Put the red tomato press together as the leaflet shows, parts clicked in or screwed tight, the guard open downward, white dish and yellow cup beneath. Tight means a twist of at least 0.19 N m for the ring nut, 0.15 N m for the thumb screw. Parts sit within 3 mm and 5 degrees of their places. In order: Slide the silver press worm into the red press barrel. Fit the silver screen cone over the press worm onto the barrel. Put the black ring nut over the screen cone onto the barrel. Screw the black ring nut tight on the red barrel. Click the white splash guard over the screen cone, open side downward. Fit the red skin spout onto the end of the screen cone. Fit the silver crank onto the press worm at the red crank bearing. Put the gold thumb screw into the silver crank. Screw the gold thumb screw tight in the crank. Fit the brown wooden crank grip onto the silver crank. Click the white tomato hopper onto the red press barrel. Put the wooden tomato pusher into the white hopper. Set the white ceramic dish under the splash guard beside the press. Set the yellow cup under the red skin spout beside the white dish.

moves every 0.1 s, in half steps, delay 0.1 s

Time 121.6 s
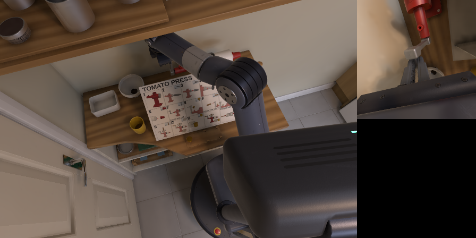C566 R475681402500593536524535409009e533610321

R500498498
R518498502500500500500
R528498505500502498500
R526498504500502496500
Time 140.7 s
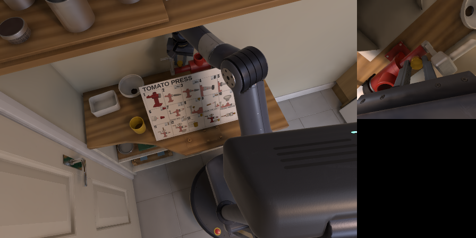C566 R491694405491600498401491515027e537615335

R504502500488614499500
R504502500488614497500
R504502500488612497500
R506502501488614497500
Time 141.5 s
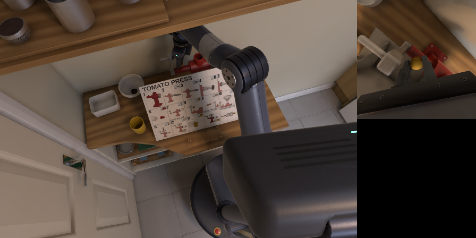C566 R491695405489599499530504595027e538615334

R504502498490566501507
R504500498494524501500
hold
R502498498500492502500
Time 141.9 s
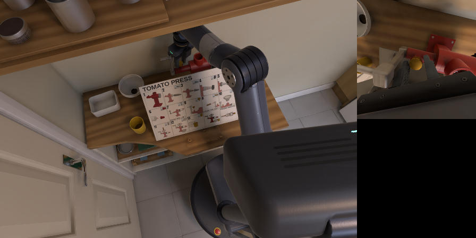C566 R491695406489599498572509569034e538616335

R502498498505452509500
R502498498511408515500
R502496498515390513500
R502498498517388508500
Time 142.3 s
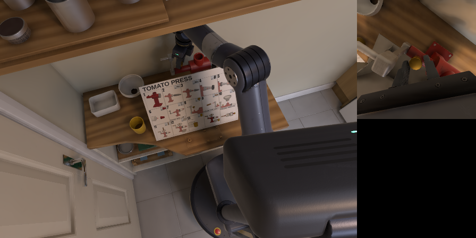C566 R492695405484599497533509594034e539615335

R502498498520386504500
R502498498520386504500
R502498498520384506500
R502498498520384506500
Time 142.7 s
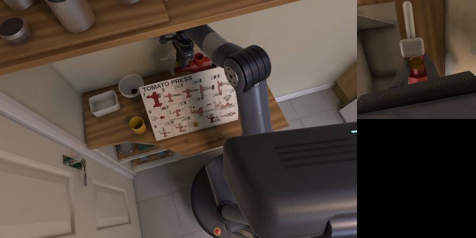C566 R491695405483598496449494586034e539615335

R502498498520386504500
R502498498520388504500
R502500498520388506500
R502500498520386506500
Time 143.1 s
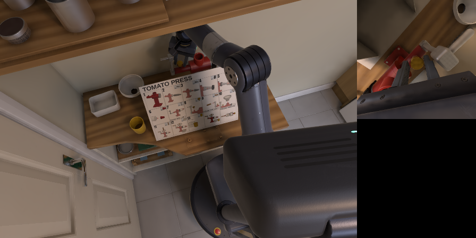C566 R491695405483598496405485526034e539615335

R502498498522384504500
R502498498522384504500
R502498498520386504500
R502498498520388504500
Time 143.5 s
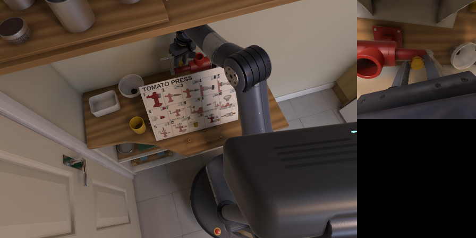C566 R491695405483598496421484441034e539615335

R502498498520388504500
R502498498520386504500
R502498500520386506500
R502498500520386506500
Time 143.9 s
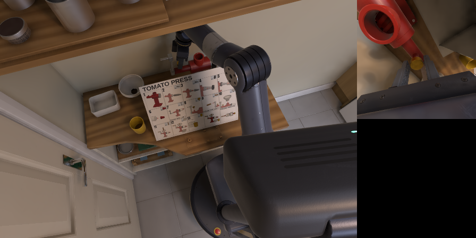C566 R491695405483599496495495400034e539615335

R502498498520386504500
R502498498522386504500
R502498498520386504500
R502498498520386502500
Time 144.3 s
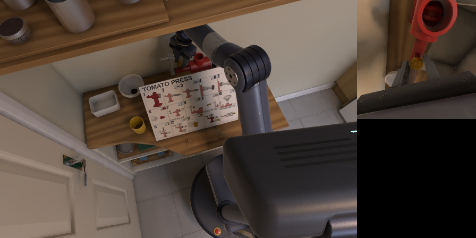C566 R491695405483598496580511441034e539615335

R502500498520384498500
R502500498517394491466
R502498498511434493500
hold
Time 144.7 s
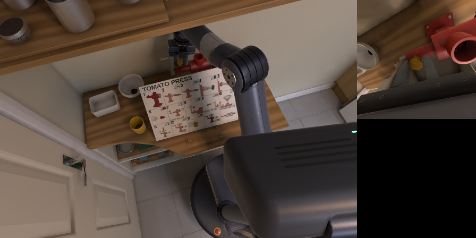C566 R491695406489599497598511518028e538616335

hold
R504498498500500500500
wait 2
R504498498496550500500
R504498498490598497500
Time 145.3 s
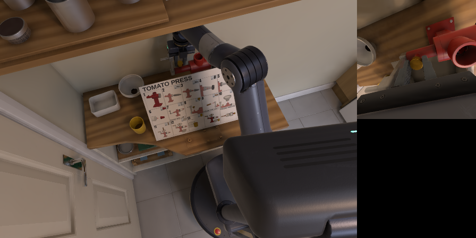C566 R491695406490599498597511522027e537616335

R504498498488614497500
R504498498486616499500
R504498498488614499500
R504498498486616497500
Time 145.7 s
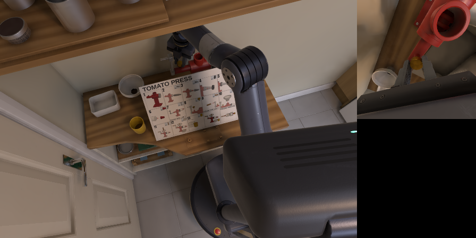C566 R491695405489599498583508445027e538615335

R502498498486616497500
R502498498486614497500
R502498498486612497500
R502498498486616497500
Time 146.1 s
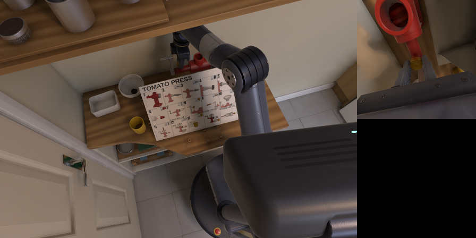C566 R491695405489599499510500401026e538615334

R502498498486616499500
R502498498486614501500
R502500498484614501500
R502500498484616501500
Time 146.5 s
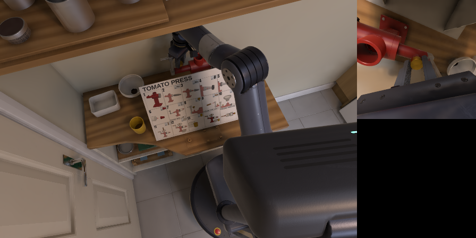C566 R491695405491600500430493429027e537615334

R502500500486614501500
R502500500488616501500
R504500500488614501500
R504500500488614501500
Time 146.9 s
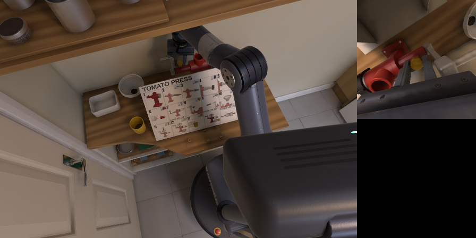C566 R491695405491600498400491499027e537616335

R504500500488616499500
R504500500488616497500
R504500500488614497500
R504498500488614497500
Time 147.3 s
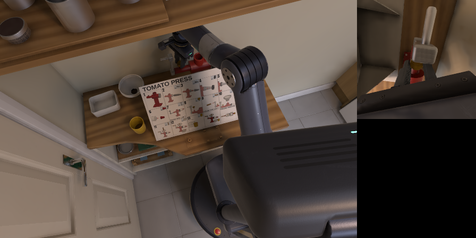C566 R491695405490599498444496583027e537616335

R506498499486616499500
R504500498486616499500
R504500498484616497500
R504500498484606497510
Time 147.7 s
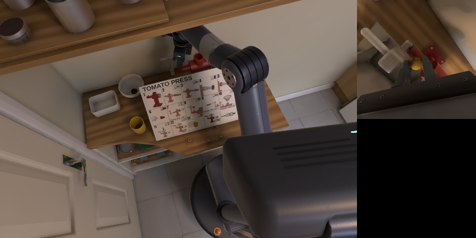C566 R491695405489599499518503598027e538615334

R504500498490566499507
hold
hold
R502498496500492504500
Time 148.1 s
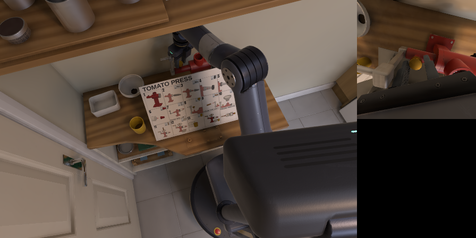C566 R492695406490600499572508569034e537616335

R502498498503452510500
R502498498509410515500
R502500498515390513500
R502498498519386508500
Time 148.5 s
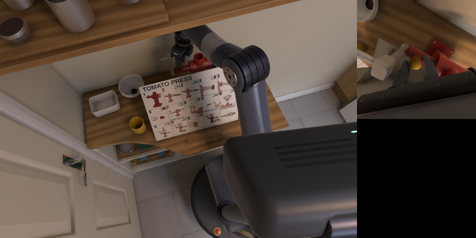C566 R492695405485599496543510590034e539615335

R502498498520386506500
R502498498520386504500
R502498498520384504500
R500498498520386504500
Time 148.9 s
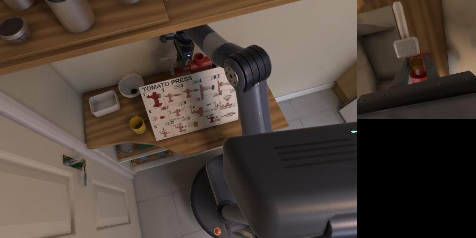C566 R492695405483598496459496591034e539615335

R502498498520386506500
R502498498520386506500
R502498498520386504500
R502498498520386504500
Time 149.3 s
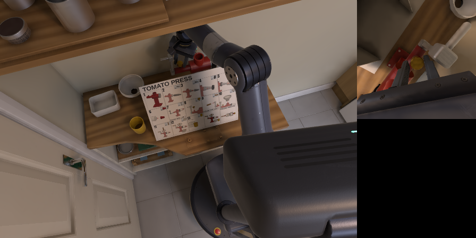C566 R491695405483598496408485536034e539615335

R502498498520386504500
R502498500520386506500
R502498498520388506500
R502498498522386504500
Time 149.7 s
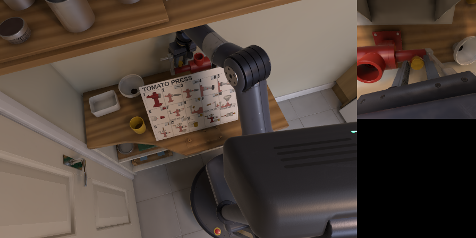C566 R491695405483598496421484441034e539615335

R502498498522386504500
R502498498520386504500
R502500498520386504500
R502500498520386506500
